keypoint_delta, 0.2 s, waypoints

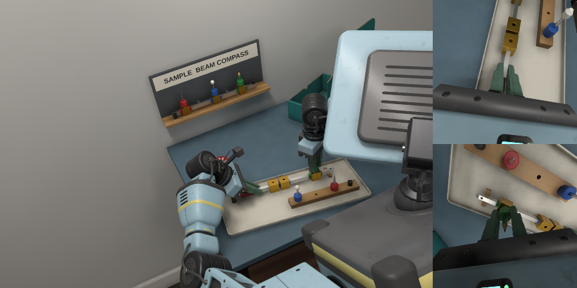R 160 840 887, 0 100 1, -64 1 -77, 21. L -26 872 848, 67 73 16, 21 1 -98, 7. Base. Camera 898, -11 62 78, 99 17 0

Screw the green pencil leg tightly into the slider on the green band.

R500500500507500483492500518 L500500500499500507502500493 B500500500
